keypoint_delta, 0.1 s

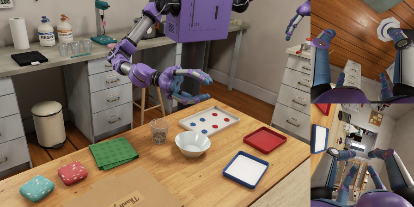R 196 424 919, 88 -2 -47, -23 -89 -39, 57, tips 0 -40 179, 37 0 179, 0 37 179, -37 0 179. L 804 348 1464, 0 100 0, -92 0 -38, 195, tips 0 110 179, 110 0 179, 0 -110 179, -110 0 179. Camera 687, 1 47 88, 100 -3 0

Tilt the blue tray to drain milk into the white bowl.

R531533484484449456460482471t500503499i496500498m500496498r504500498 L500500500500500500500501500
